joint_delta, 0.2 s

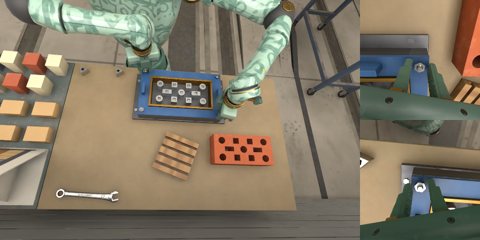R joints 102 -13 -97 96 -118 99 46, 307 126 78, 0 -1 -100, -53 85 0, 28. L joints 75 87 -70 107 120 -103 -37, 401 472 80, 1 0 -100, 100 2 1, 28. Torso joints 284. Base. Camera 692 318 691, -33 1 -94, -26 96 10

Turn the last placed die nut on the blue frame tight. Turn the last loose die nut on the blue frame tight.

R528496481500538463261500 L495502505502500504747500 B500500500
